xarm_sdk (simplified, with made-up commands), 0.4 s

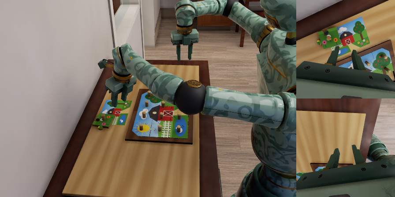R 435 -302 1027, -1 0 -100, -96 -26 1, 38. L 664 25 1007, 22 -16 -96, -58 -82 0, 38. Base. Camera 399 927 1655, 14 -81 -57, -99 -14 -5
right.set_servo_cartesian([435.2, -302.5, 1027.4, 179.7, 0.3, -74.7])
right.set_gripper_position(296)
left.set_servo_cartesian([663.8, 25.2, 1007.3, 179.9, -15.9, -35.3])
left.set_gripper_position(292)
base.move(0.0, 0.0, 0.0)

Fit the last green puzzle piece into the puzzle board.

right.set_servo_cartesian([435.2, -302.3, 1027.5, 179.7, 0.3, -74.7])
left.set_servo_cartesian([718.0, 61.6, 988.8, 179.9, -25.5, -25.3])
